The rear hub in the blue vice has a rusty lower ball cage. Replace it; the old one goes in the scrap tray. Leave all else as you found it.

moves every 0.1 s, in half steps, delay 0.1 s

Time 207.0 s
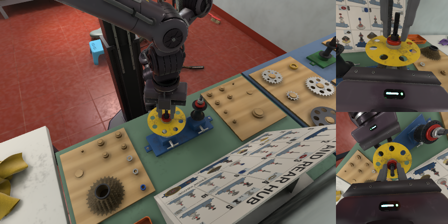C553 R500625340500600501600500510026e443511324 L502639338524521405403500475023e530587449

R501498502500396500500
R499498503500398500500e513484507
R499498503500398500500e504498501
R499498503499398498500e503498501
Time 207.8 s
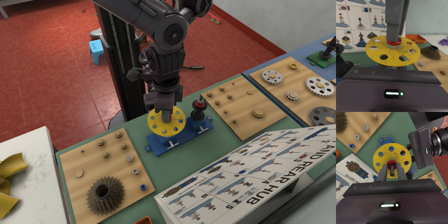C553 R500625340500600500490500599026e447506326 L502639338524521405403500475023e530587449

R501498502500398500500e500500500
R500498500500398500500e499502498
R499498503500398500500e502502499
R499498503499398498500e500498500
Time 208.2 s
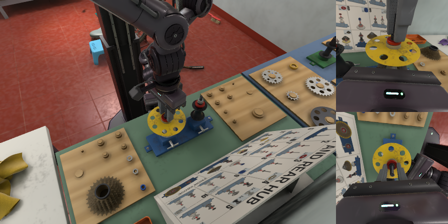C553 R501625340500600500423500564026e447506326 L502639338524521405403500475023e529586449

R499500504500404500500
R501498502500440500500
hold
R499498503500498500500
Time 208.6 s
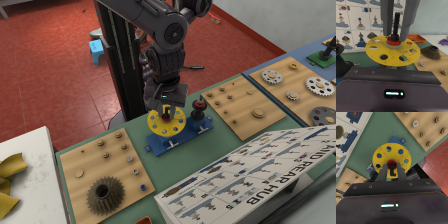C553 R501625340500600500403500523026e448504327 L502639338524521405403500475023e529587449

R499498503500500500474
hold
hold
hold
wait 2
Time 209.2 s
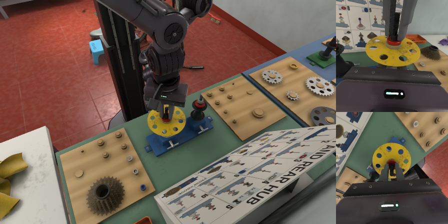C553 R501625340500600500403500522015e448504327 L502639338524521405403500475023e529587449

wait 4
R497500503
hold
hold
R497500503500544500500
R497500503500586500500
R497500503500602500500
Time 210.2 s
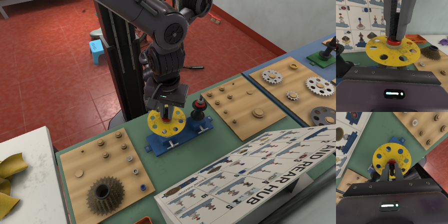C553 R501625340500600500410500544014e446507326 L502639338524521405403500475023e530587449

R497500503500604500500
R497500503501604502500
R497500503501604502500
R497500503500604500500
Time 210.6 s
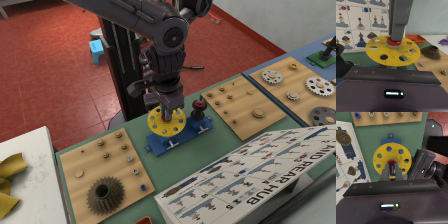C553 R501625340500600500466500594014e441514324 L502639338524521405403500475023e530587449

R497500503500604500500
R497500503501604502500
R497500503501604502500
R497500503500604500500e492528500
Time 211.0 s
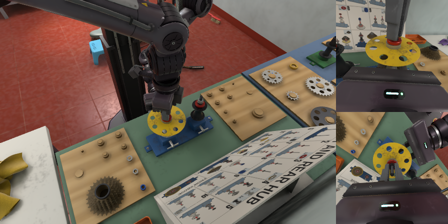C553 R501625340500600500543500590014e438521323 L502639338524521405403500475023e530587449

R497500503500604500500
R497500503501604502500
R497500503501604502500
R497500503500604500500
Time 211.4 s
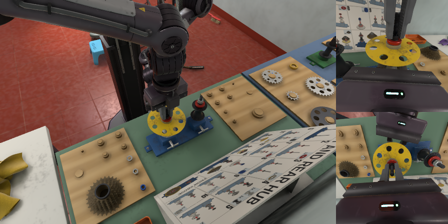C553 R501625340500600500594500533014e435527323 L502639338524521405403500475023e530587449

R497500503500602500500e494516502
R497500503501602502500e504498501
R497500503501602502500e503502501
R497500503500602500500e504498501
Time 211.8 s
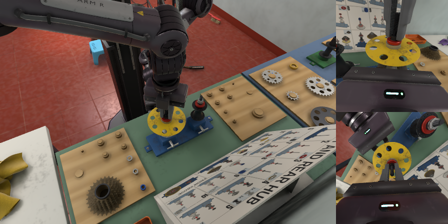C553 R501625340500600500590500457014e434529323 L502639338524521405403500475023e530587449

R497500503500604500500
R497500503501604502500e503502501
R497500503501602502500e500500500
R497500503500602500500e506494500
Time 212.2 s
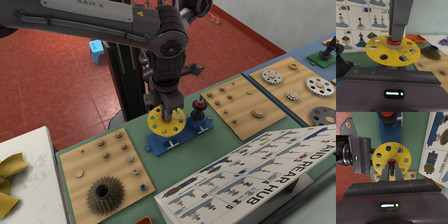C553 R501625340500600500533500406014e434530323 L502639338524521405403500475023e530587449

R497500503500602500500
R497500503501602502500e504498501
R497500503502604499500e504498501
R499500503500606500500
